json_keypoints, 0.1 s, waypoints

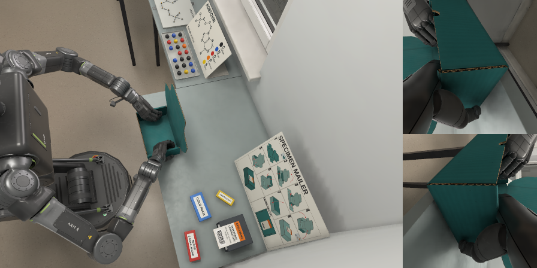R 514 -101 27, 68 5 -73, -6 100 1, 19, tips 15 29 125, 21 64 125, 4 64 125, -13 64 122, -28 66 109. L 495 119 25, 69 6 -72, -9 100 -1, 19, tips 15 -30 124, 21 -64 125, 4 -64 125, -13 -64 122, -28 -66 109. Base. Camera 410 -531 1200, 21 37 -90, 95 -30 10
{"right": {"points": [432.7, -106.8, 114.9, 515.4, -120.7, 26.7, 512.8, -81.3, 27.0], "thumb": [14.9, 29.4, 124.6], "index": [20.8, 63.7, 125.0], "middle": [3.7, 64.0, 125.0], "ring": [-12.7, 64.5, 121.7], "little": [-27.7, 66.3, 108.9]}, "left": {"points": [412.6, 112.5, 112.3, 493.3, 138.8, 25.3, 496.8, 99.9, 25.5], "thumb": [14.8, -29.8, 124.4], "index": [20.8, -64.1, 125.0], "middle": [4.0, -63.5, 125.1], "ring": [-12.8, -64.1, 121.5], "little": [-27.5, -66.5, 109.2]}, "base": [0.0, 0.0, 0.000]}

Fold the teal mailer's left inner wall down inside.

{"right": {"points": [432.1, -106.4, 112.3, 516.2, -120.2, 25.5, 513.4, -81.3, 25.5], "thumb": [15.0, 29.5, 124.2], "middle": [3.7, 63.4, 124.4], "ring": [-12.4, 64.8, 121.5], "little": [-27.8, 66.4, 108.9]}, "left": {"points": [412.0, 115.2, 102.7, 493.1, 141.6, 16.1, 496.5, 102.8, 16.2], "thumb": [14.9, -29.4, 124.5], "index": [20.7, -64.2, 125.0], "ring": [-12.9, -63.8, 121.7], "little": [-27.8, -66.4, 109.2]}, "base": [0.7, 0.1, 0.000]}
